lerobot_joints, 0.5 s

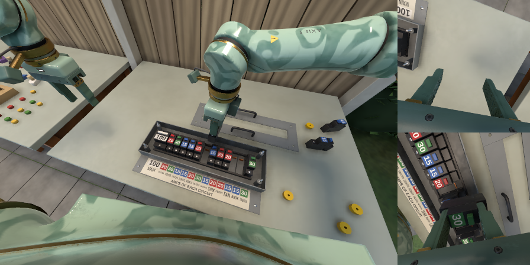R joints 109 15 -97 108 -112 99 -13, 392 -6 162, 1 0 -100, 96 -27 1, 43. L joints 124 81 -105 115 141 -122 73, 388 407 211, -1 0 -100, 7 100 0, 66. Torso joints 326. Base. Head 9 56. Camera 141 11 489, 55 9 -83, 15 -99 0
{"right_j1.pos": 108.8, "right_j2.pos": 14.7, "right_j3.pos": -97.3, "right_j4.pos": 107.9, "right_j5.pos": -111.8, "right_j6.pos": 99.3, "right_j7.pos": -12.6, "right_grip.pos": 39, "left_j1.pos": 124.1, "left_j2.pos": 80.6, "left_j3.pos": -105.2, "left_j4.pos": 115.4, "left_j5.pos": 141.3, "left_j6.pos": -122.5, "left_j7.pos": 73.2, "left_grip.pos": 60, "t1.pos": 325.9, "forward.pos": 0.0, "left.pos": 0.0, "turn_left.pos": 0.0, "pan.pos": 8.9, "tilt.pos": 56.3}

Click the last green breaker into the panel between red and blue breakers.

{"right_j1.pos": 105.3, "right_j2.pos": 8.4, "right_j3.pos": -98.9, "right_j4.pos": 108.6, "right_j5.pos": -114.3, "right_j6.pos": 96.1, "right_j7.pos": -10.9, "right_grip.pos": 28, "left_j1.pos": 124.1, "left_j2.pos": 80.7, "left_j3.pos": -105.2, "left_j4.pos": 115.4, "left_j5.pos": 141.2, "left_j6.pos": -122.4, "left_j7.pos": 73.1, "left_grip.pos": 60, "t1.pos": 325.9, "forward.pos": 0.0, "left.pos": 0.1, "turn_left.pos": 0.0, "pan.pos": 8.7, "tilt.pos": 56.3}
